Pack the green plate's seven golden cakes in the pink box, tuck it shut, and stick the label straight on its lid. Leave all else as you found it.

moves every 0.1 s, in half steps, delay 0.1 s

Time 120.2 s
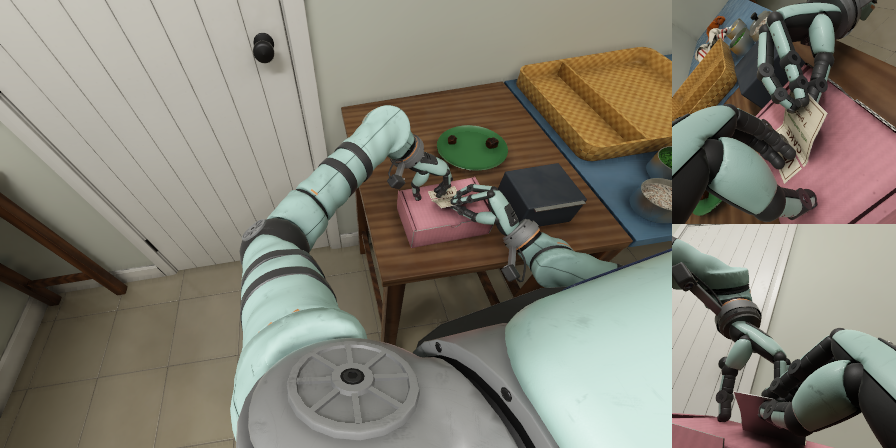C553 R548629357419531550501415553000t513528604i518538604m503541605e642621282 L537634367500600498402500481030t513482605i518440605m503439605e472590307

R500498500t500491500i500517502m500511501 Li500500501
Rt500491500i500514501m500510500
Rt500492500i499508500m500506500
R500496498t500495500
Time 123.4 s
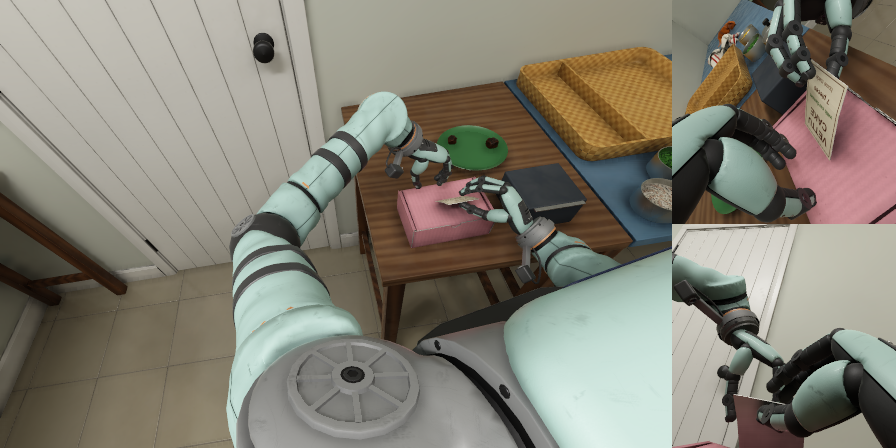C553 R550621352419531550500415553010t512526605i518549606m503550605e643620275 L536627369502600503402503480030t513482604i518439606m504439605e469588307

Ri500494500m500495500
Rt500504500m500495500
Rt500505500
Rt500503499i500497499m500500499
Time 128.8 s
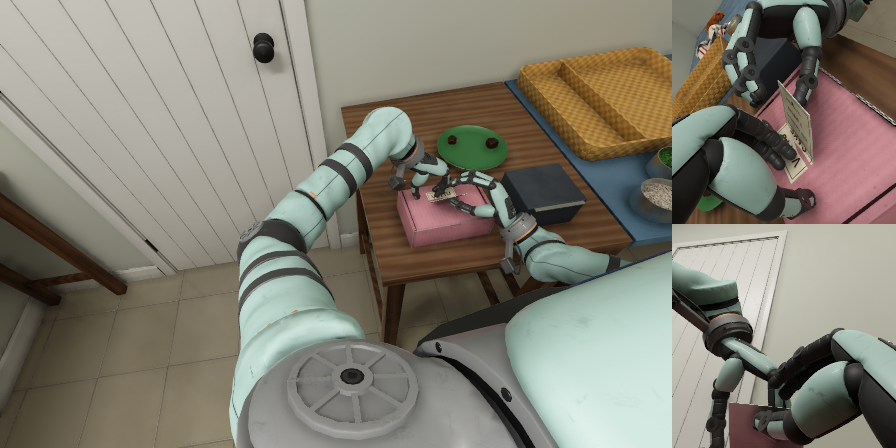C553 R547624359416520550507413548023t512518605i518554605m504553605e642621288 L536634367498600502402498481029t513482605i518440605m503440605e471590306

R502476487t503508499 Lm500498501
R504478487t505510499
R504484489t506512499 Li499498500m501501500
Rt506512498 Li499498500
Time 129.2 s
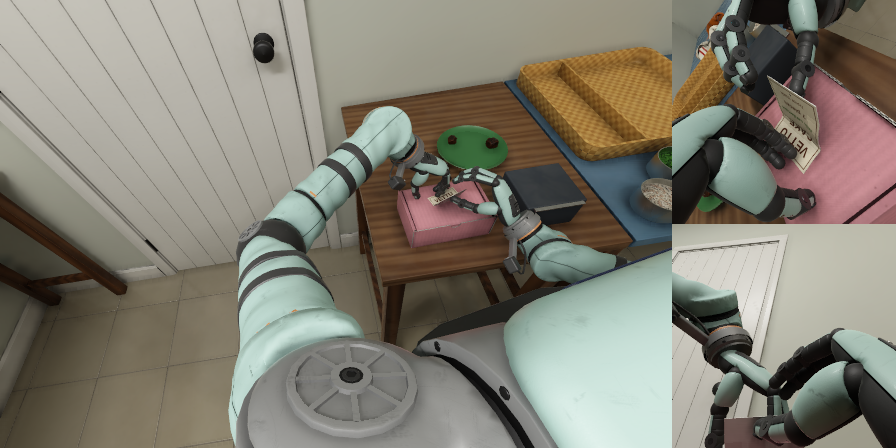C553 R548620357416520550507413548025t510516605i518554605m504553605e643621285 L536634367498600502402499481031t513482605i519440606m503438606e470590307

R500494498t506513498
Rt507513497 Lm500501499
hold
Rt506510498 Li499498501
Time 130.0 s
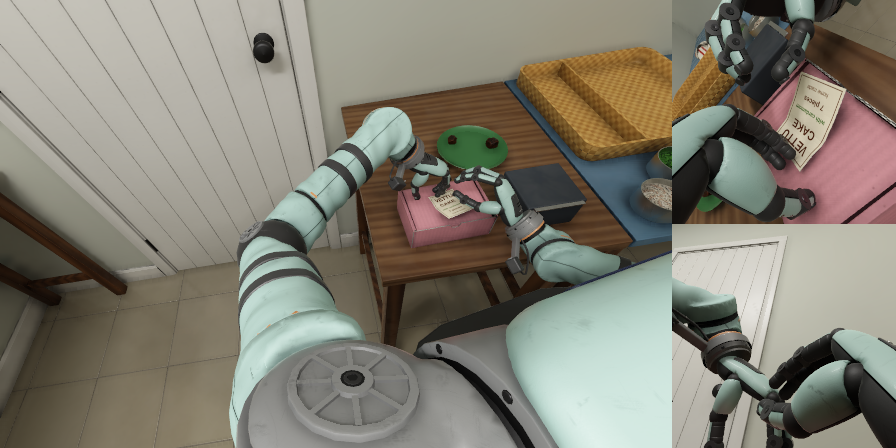C553 R548619357416520550508413548013t515527603i518554605m504553605e643621285 L536634367498600502402498481030t513482605i517439605m504440605e471590306

Rt499499501
hold
hold
hold
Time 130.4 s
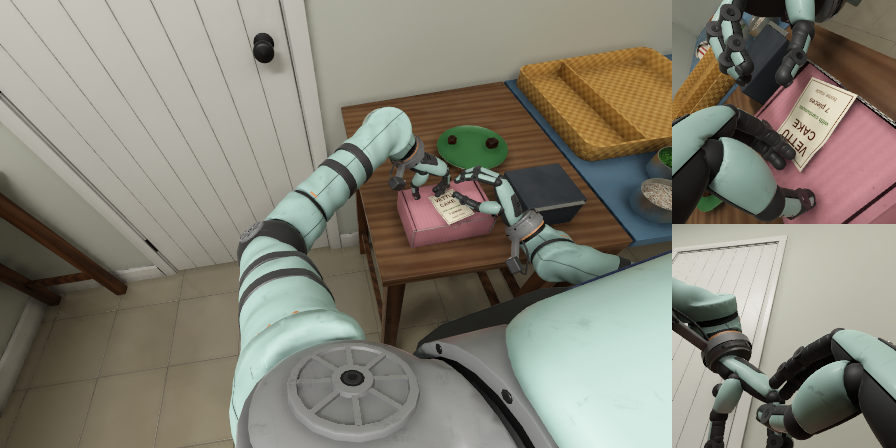C553 R548619357416520550508413548016t513525604i518554605m504553605e643621285 L536634367498600502402498481030t513482605i517439605m504440605e471590307

R508494490 L496504499502500491500
R515490483500498498500t500497500i500502500m500503500 L493502497504500481500
R516492478502492487500t500492500i500508500m500509500 L495502497506500487500i500498500
R515496475504488477500t500486500i500513500m500514500 L498504498503500495500t500501500i500501499
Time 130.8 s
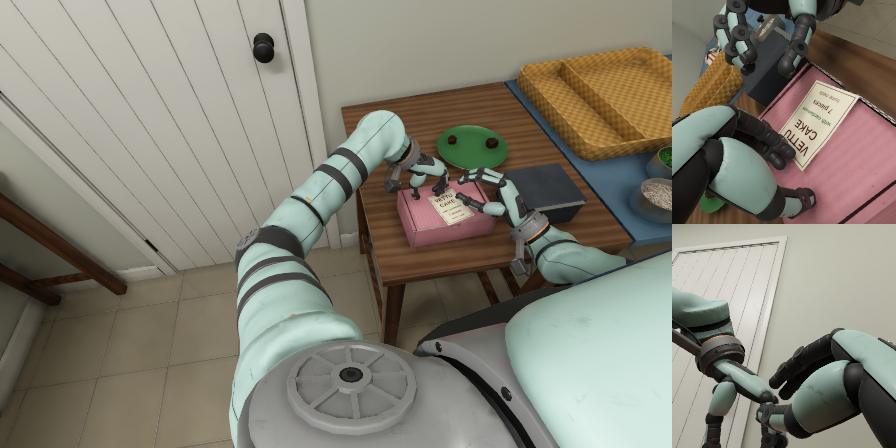C553 R550619355416521549507413548016t513525605i518554605m504554605e645620283 L536634367505600503402506481030t513481604i517438606m504440605e469592304

R517502474505484473500t500483500i500517500m500516500 L500504498
R516504477506482470500t500481500i500518500m500518500
R511506475506484468500t500485500i500515500m500515500
R511506471504484469500 Lt500501500
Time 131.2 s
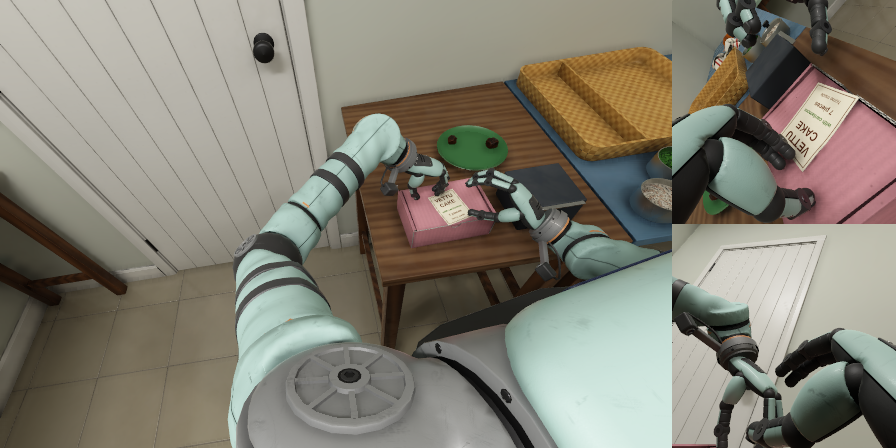C553 R553620349416537541483412545051t513508605i518572605m504571605e655614285 L536634367507600505402508481030t513482604i517439605m504440605e469593303

R514504467504482471500
R513502465504482471500i500501500
R504498481504482469500 Lt499502501
R496498501504482469500
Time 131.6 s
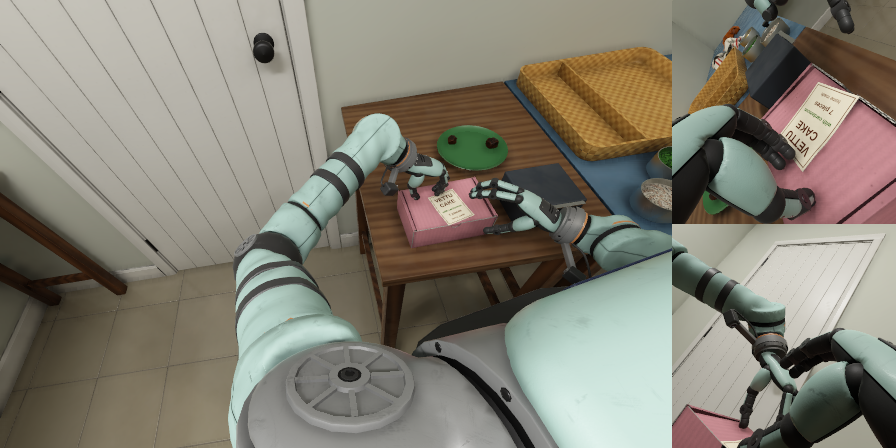C553 R556622342423555532457418538070t513498605i518581605m504581605e663607286 L536634367507600505402508481030t513482604i517439605m504440605e469593303

R491500514504484471500
R489502518504484471500
R489502518504482469500
R489502518504482469500
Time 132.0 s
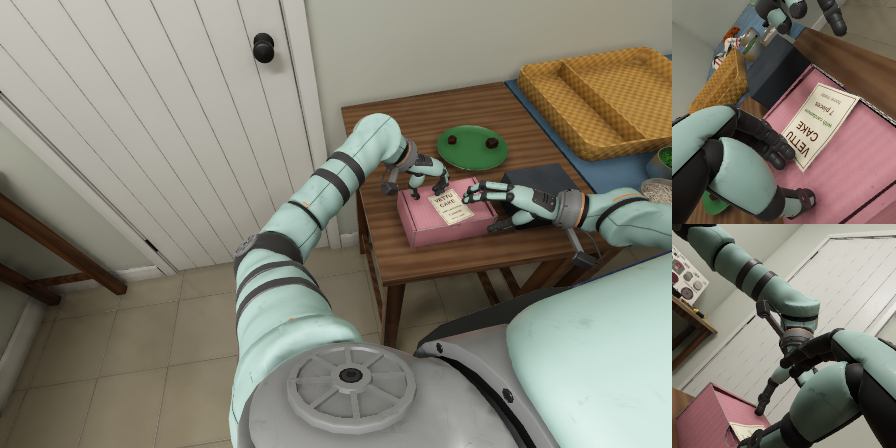C553 R555623344434571525435430529070t513498605i518581605m504581605e665604297 L536634367507600505402508481030t513482605i517439605m504440605e469593304

R489504518504484471500
R487504519504484471500
R487504519504482469500
R489506518504482469500e477470572
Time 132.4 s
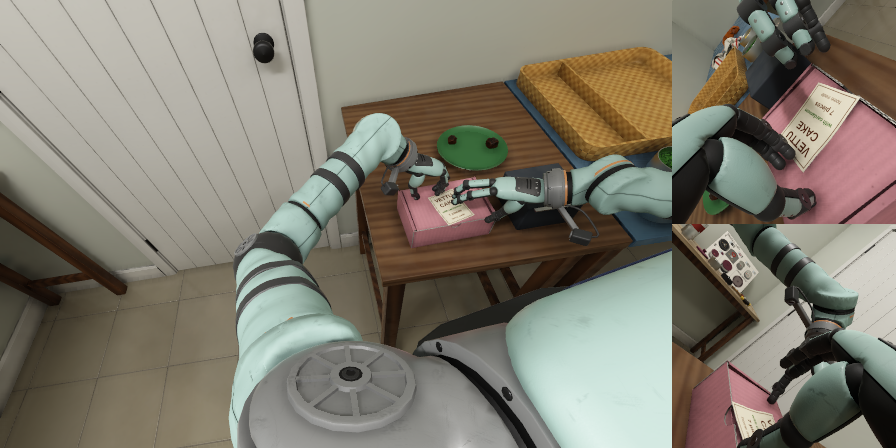C553 R553625348450584519417447517070t513498605i518581605m504581605e663598313 L536634367507600505402508481030t513482605i517439605m504440605e469593304

R489508516504484469500e472474565
R489508514504484469500e468470563
R489508516504484469500e465470560
R489510514502484471500 Lt499502500
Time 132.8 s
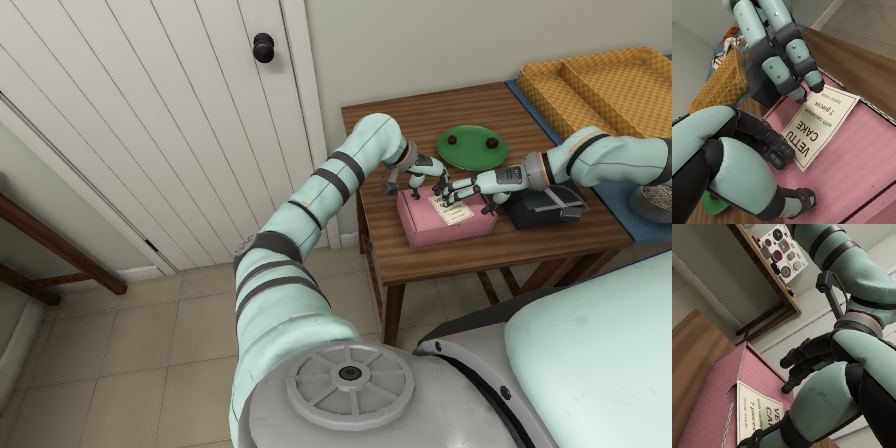C553 R552628353469594517405468504070t513498605i518581605m504581605e658591328 L536634367507600505402508481030t513482605i517439605m504440605e469593304

R491514508501486475500
R496518503503490483500
R498516500502494491500
R500510500
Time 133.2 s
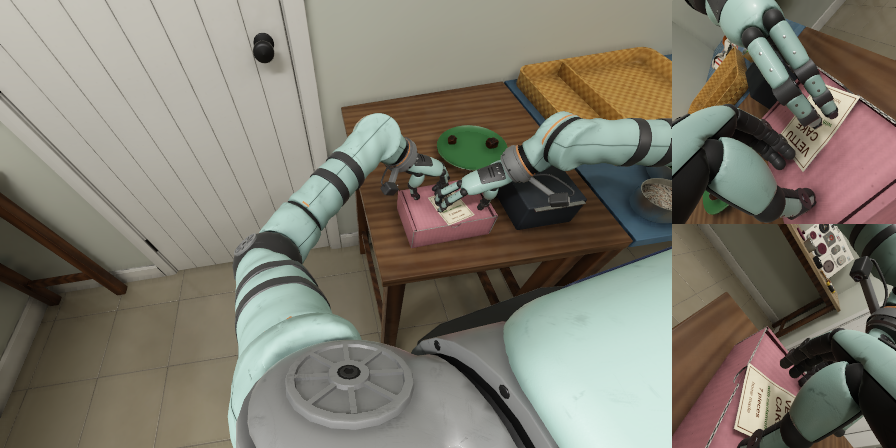C553 R551632355485598516401486494070t513498605i518581605m504581605e651588337 L536634367507600505402508481030t513482604i517439605m504440605e469593303

R500504498
Lt499503500
Lt499503501
hold
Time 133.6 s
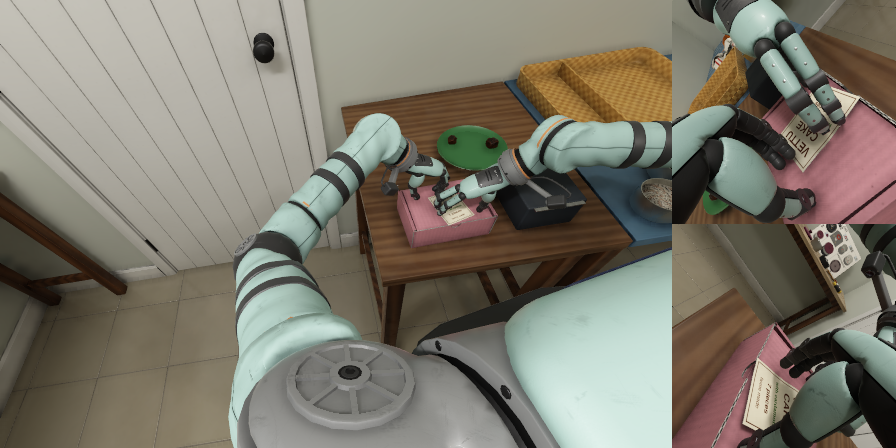C553 R551633355486598516401487493070t513498605i518581605m504581605e651588337 L536634367507600505402508481030t513482604i517439605m504440605e469593303

R498496498
R494498499
R489498498
R485498497
R483498497
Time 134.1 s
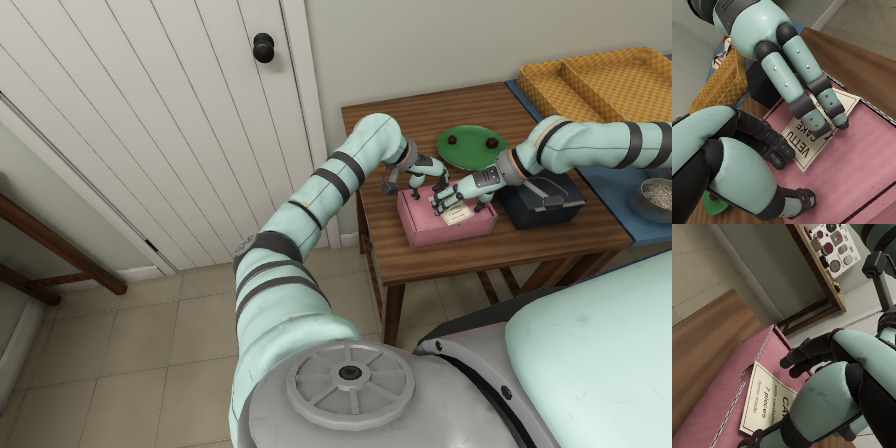C553 R549633355486598516401487493070t513498605i518581605m504581605e650589338 L536634367507600505402508481030t513482605i517439605m504440605e469593303

R481496498
R481496496
R485498497
R487498496
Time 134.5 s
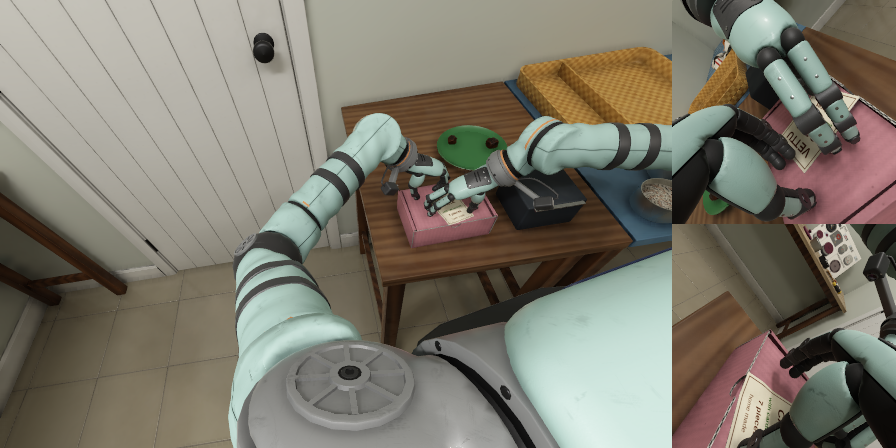C553 R546633355486598516401487493070t513498605i518581605m504581605e646590339 L536634367507600505402508481030t513482605i517439605m504440605e469593304

hold
hold
hold
R500504500
